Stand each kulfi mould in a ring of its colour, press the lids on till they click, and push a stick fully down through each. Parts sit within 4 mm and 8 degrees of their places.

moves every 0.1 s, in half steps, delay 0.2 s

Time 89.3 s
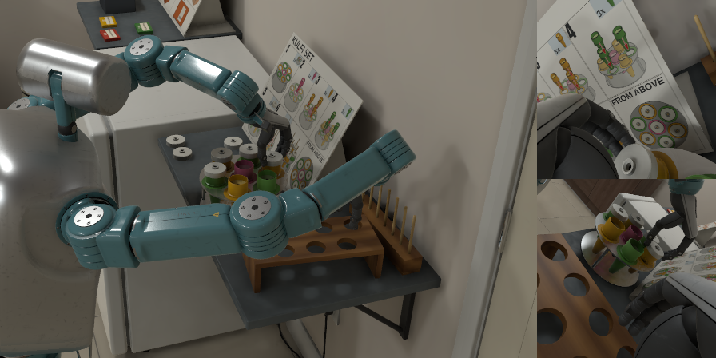C532 R544728586500600500449500586048t515515624i521578625m504578625e501699534 L507730645500600500434500425044t515483624i521425625m504424625e434686673

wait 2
L500506500t501483497i500511498m500506499
L500512500t500494500i500504500m500502500
Lt500501500i500499500m500499500
Lt500501500i500499500m500499500
Lt500501500i500498500m500498500
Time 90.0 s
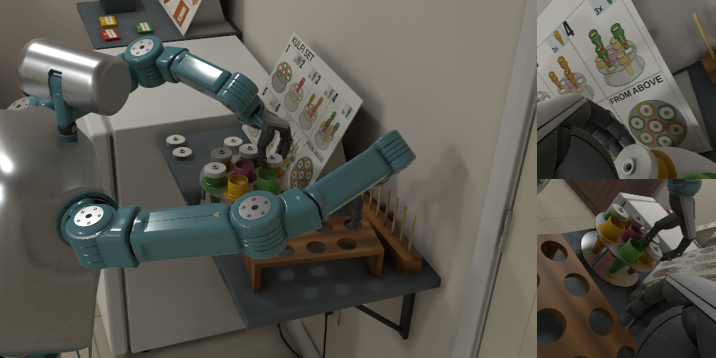C532 R544728586500600500449500586048t515515624i521578625m504578625e501699534 L507731645500600500434500425045t515484624i521424625m504424625e434686673

Lt500502500i500498500m500498500
Lt500503500i500497500m500497500
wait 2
Li500499500
Li500499500
L500502500
Lm501499500
L500502500t500499500
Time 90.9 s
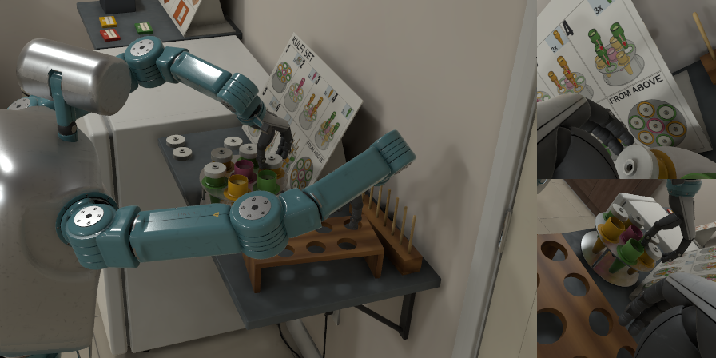C532 R544728586500600500449500586048t515515624i521578625m504578625e501699534 L507731645500600500434500425054t515488624i521420625m504419625e434686674

hold
hold
L497476503500502500500
L487454512500506500500
L462452534500514500500
L435470556500524500500t500503500i500497500m500498500e440480591
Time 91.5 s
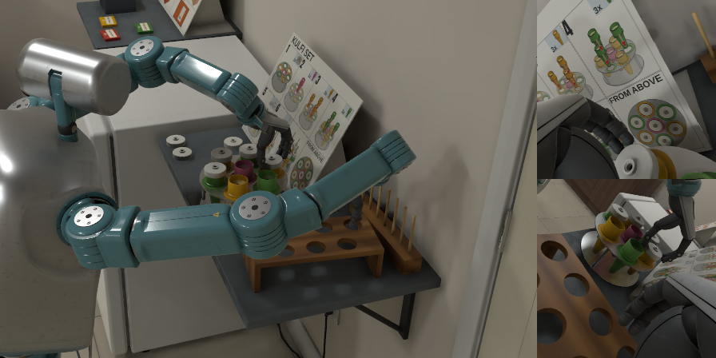C532 R544728586500600500449500586048t515515624i521578625m504578625e501699534 L507730645500600500434500425054t515488624i521419625m504419625e434686674

L422492570500530500500e424490608
L418506571500532500500e416506609
L418518571501530502500e410518602
L418524571499530502500
L418524571499530502500
